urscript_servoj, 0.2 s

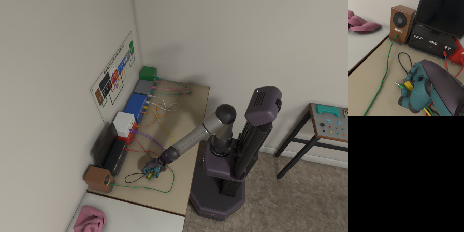R joints -65 15 -28 118 -29 8 77, 448 307 29, 3 37 -93, 100 -4 2, 9, tips 17 30 107, 18 65 107, 6 44 74, -10 40 66, -21 40 60. Torso joints 510. Base. Camera 195 763 1220, 15 -61 -78, -97 -23 0
servoj([-1.1271, 0.2652, -0.4938, 2.0561, -0.5119, 0.1380, 1.3471])
rq_move(231)
set_thumb([0.017, 0.030, 0.107])
set_index([0.018, 0.065, 0.107])
set_middle([0.006, 0.044, 0.074])
set_ring([-0.010, 0.040, 0.066])
set_little([-0.021, 0.040, 0.060])
set_torso([0.510])
set_base([0.000, 0.000, 0.0000])

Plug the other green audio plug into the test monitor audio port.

servoj([-1.2447, 0.3626, -0.5935, 2.0173, -0.5117, 0.1264, 1.4542])
set_thumb([0.017, 0.030, 0.106])
set_index([0.018, 0.065, 0.108])
set_little([-0.021, 0.040, 0.059])
